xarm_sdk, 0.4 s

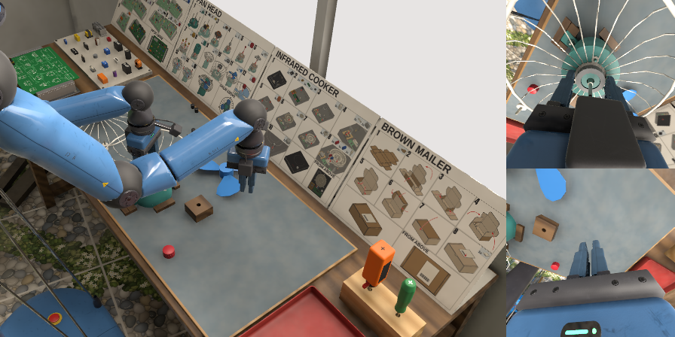R 573 -254 168, 0 0 -100, 65 -76 0, 10. L 433 0 128, 0 -1 -100, 85 53 -1, 57. Base. Camera -18 -973 1131, 46 55 -70, 78 -62 3
right.set_servo_cartesian([573.2, -254.3, 167.8, -179.8, -0.2, 40.8])
right.set_gripper_position(93)
left.set_servo_cartesian([433.0, 0.1, 128.2, -179.7, 0.2, 122.3])
left.set_gripper_position(518)
base.move(0.0, 0.0, 0.0)

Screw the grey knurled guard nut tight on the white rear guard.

right.set_servo_cartesian([573.4, -254.3, 167.7, -179.8, -0.2, 40.8])
left.set_servo_cartesian([432.6, 0.0, 128.9, -179.7, 0.2, 121.7])
left.set_gripper_position(414)
base.move(-0.1, 0.0, 0.0)
